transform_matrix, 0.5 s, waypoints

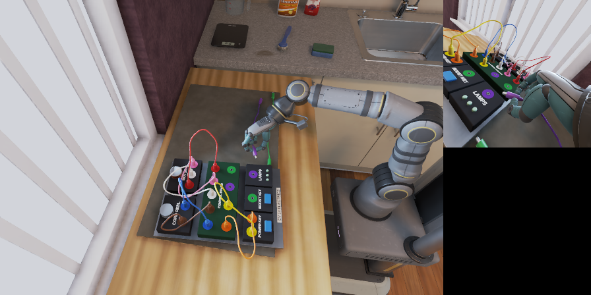R 522 22 985, 9 39 -92, 92 31 22, 2, tips 14 28 90, 16 47 92, 5 38 53. Base. Camera 548 506 1623, 9 -61 -79, -99 -14 -1
matrix: -0.372 0.924 0.085 0.522 0.865 0.312 0.394 0.022 0.338 0.220 -0.915 0.985; gripper: 0.002; thumb: 0.014 0.028 0.090; index: 0.016 0.047 0.092; middle: 0.005 0.038 0.053
base: 0.000 0.000 0.000

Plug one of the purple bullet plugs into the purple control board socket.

matrix: -0.668 0.658 0.347 0.545 0.726 0.678 0.113 0.062 -0.161 0.328 -0.931 0.996; gripper: 0.000; thumb: 0.015 0.034 0.088; index: 0.016 0.041 0.088; middle: 0.005 0.037 0.053
